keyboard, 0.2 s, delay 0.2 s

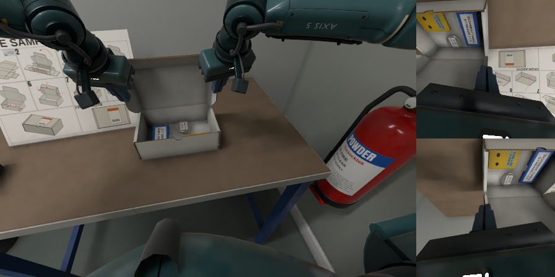R 24 232 429, -16 87 46, -92 4 -40, 2. L -212 234 388, 0 87 49, -100 -4 7, 3. Base. Head -11 45. Camera 1205, 0 70 71, 100 0 0

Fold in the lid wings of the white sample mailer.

R> a4 f6 s7 i4 e6 j2 z2 L> d7 f5 s5 i4 q5 z3
